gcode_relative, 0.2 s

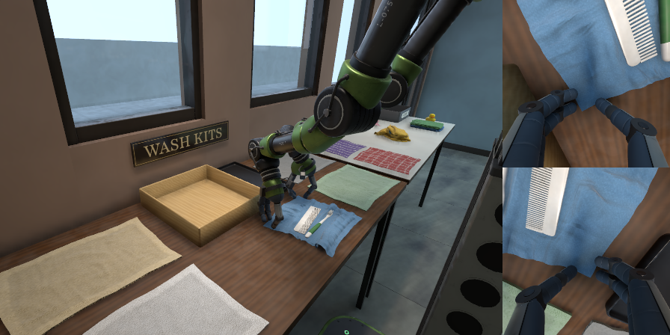R 431 -104 22, 0 0 -100, 83 55 0, 26, tips 0 -22 145, 12 21 147, -12 21 146. L 411 115 21, 0 -1 -100, -92 38 0, 26, tips 0 22 146, 12 -21 147, -12 -21 147. Base. Camera -16 749 546, 58 -71 -41, -76 -64 4

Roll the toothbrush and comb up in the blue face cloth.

T1 G91 G1 X0.0 Y0.3 Z-0.8 A0.0 B0.0 C0.0 S25.8
T2 G91 G1 X-0.3 Y-0.3 Z-0.4 A0.0 B0.0 C0.0 S25.5
